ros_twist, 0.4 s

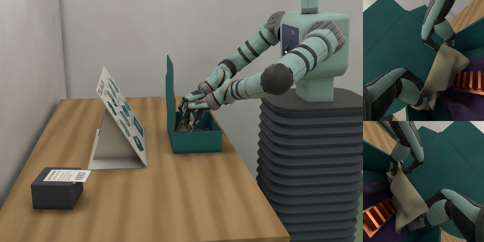R 497 3 84, 32 0 -95, 89 33 30, 0, tips 13 31 105, 18 42 106, 2 41 104. L 497 117 81, 32 -1 -95, -89 35 -31, 0, tips 13 -31 104, 18 -42 106, 3 -43 105. Base. Camera 707 1693 600, -11 -95 -30, -99 11 0

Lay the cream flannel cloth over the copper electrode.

right_twist: {linear: {x: -0.089, y: 0.001, z: -0.065}, angular: {x: 0.00, y: 0.62, z: 0.01}}
right_gripper: {position: 0.000}
right_thumb: {thumb_x: 0.000, thumb_y: 0.000, thumb_z: 0.000}
right_index: {index_x: 0.000, index_y: 0.000, index_z: 0.000}
right_middle: {middle_x: 0.000, middle_y: 0.000, middle_z: 0.000}
left_twist: {linear: {x: -0.088, y: 0.000, z: -0.065}, angular: {x: 0.01, y: 0.63, z: 0.00}}
left_gripper: {position: 0.000}
left_thumb: {thumb_x: 0.000, thumb_y: 0.000, thumb_z: 0.000}
left_index: {index_x: 0.000, index_y: 0.000, index_z: 0.000}
left_middle: {middle_x: 0.000, middle_y: 0.000, middle_z: 0.000}
cmd_vel: {linear: {x: 0.000, y: 0.000}, angular: {z: 0.000}}
